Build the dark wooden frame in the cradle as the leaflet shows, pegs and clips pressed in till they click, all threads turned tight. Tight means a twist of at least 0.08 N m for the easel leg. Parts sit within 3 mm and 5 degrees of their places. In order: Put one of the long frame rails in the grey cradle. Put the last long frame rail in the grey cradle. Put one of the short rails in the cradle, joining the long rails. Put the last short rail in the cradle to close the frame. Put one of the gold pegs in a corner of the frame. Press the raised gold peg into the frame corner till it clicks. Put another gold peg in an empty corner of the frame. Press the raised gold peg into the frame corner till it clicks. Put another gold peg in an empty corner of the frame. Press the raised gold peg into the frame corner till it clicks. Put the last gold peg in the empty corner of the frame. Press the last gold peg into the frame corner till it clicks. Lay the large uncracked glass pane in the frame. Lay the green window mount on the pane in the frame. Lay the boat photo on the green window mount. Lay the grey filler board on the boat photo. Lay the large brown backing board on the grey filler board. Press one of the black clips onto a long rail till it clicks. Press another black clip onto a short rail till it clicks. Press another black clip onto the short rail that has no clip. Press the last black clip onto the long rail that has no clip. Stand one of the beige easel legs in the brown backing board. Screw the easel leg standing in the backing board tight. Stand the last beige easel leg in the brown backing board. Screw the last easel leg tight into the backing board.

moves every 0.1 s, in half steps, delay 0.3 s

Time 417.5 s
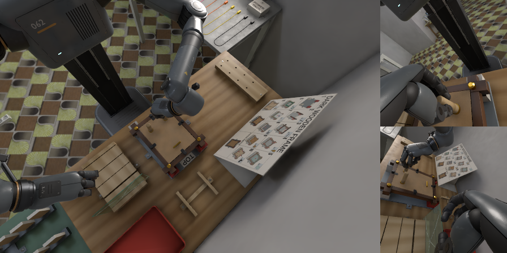C569 R427643259501600500598499522009t517528608i525564609m506544575r487540566e324588288 L479676330498600498593502464008t517466623i525441625m506442624r487458557e506627406

hold
hold
Lt502478492i499513495m500510495r500499500
L500498500500498498500t501492497i500505498m500504498
L500500500502494498500t500501500i500499500m500499500r500501500
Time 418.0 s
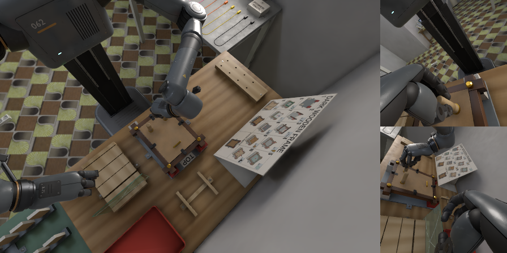C569 R427643259501600500598499522009t517528608i525564609m506544575r487540566e324588288 L479676330497600499591502460008t517466623i525441625m506442624r487458557e505627404

L500500500502484498500t500501500i500499500m500499500r500501500
L500500500502468498500t500501500i500498500m500498500
L500500500502442500500t500501500i500498500m500498500
L500500502500418500500t500504500i501495500m500494500r500500501
L500500504500406500500t500505500i500495500m500495500r500501505
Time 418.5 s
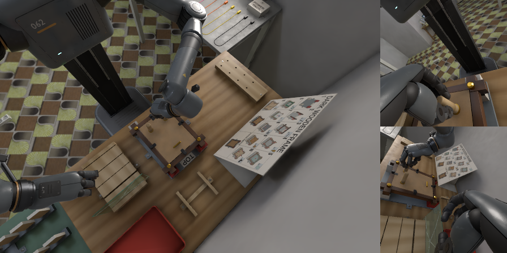C569 R427643259501600500598499522009t517528608i525564609m506544575r487540566e324588288 L479676330499600500595501468012t517468623i525439625m506440625r487458557e506627404

L500500502500402500500t500503500i500497500r500502506
L500500500498402500500r500502506
L500500500498402500500t500499500r500500505
L500500502498404500500
L498500502500404502500r500500502
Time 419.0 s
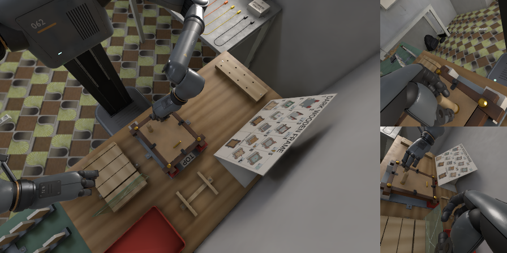C569 R427643259501600500597499522009t517528608i525564609m506544575r487540566e324588288 L479676330500600502589500546022t517473623i525434625m506435625r487460562e508628423

L496500500500404502500r500500501
L496500498500404500500r500500501
L496500498498404498500
L498500498500404498500
L498500498500402498500
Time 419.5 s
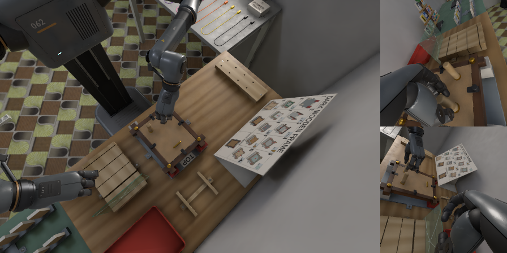C569 R427643259501600500597499522009t517528608i525564609m506544575r487540566e324588288 L478676331498600502517498598021t517472623i525434625m506434625r487460566e506629439

L498500496500402498500
L498502496500402498500
L498500498500408498500
L498498500502440498500
L498500500502476498500
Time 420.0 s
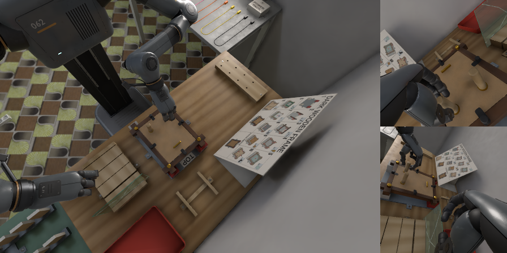C569 R427643259501600500598499522009t517528608i525564609m506544575r487540566e324588288 L478676330497600500433498574021t517472623i525434625m506434625r487460567e499646431

hold
L502500502
Lt500498500i500504500m500502500
L500500500502504500500t500496500i499506500m500505500
L500500502502506500500t500496500i499507499m500505500
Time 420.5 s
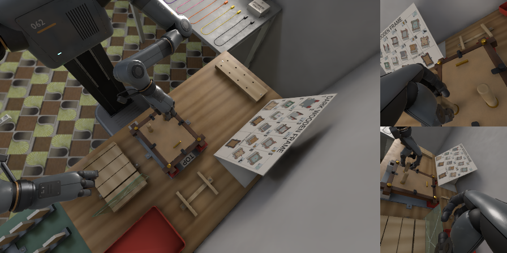C569 R427643259501600500598499522009t517528608i525564609m506544575r487540566e324588288 L478676329498600499411498545021t517472623i525434625m506434625r487460567e493653419

L502500502500510498500t500496500i499507499m500505500
L502500504500514498500t500496500i499506500m500505500
L502500502500522500500t500501500i500501500m500505500
L502502502502534500500t500496499i500503499m500502499
L500502502502558500500t501484495i499508496m500506496r500500498
